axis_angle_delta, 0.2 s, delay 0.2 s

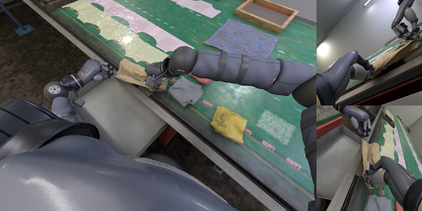R 409 166 903, -4 1 -100, 44 90 -1, 0, tips 14 36 125, 24 46 124, 7 49 126, -10 43 56, -22 42 51. L 409 374 897, 67 -28 -69, -66 22 -72, 0, tips 15 -39 125, 25 -48 125, 5 -48 126, -10 -43 56, -22 -41 51. Base. Head 22 62. Camera 110 24 1347, 43 18 -88, 38 -93 0

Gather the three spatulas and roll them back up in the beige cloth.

right position: 1.5 -0.3 1.4; rotation: -0.25 -0.31 -0.92 1.6; thumb: 0.3 2.4 -0.9; index: -0.3 -0.8 -0.4; middle: -0.3 -1.2 -0.7; ring: 0.0 0.0 0.0; little: 0.1 -0.1 0.0
left position: 1.9 0.0 2.2; rotation: 0.20 0.95 0.24 7.8; thumb: 0.2 -2.4 -1.0; index: -0.5 1.0 -0.4; middle: 0.0 1.1 -0.7; ring: -0.1 0.0 0.0; little: 0.1 0.1 0.0
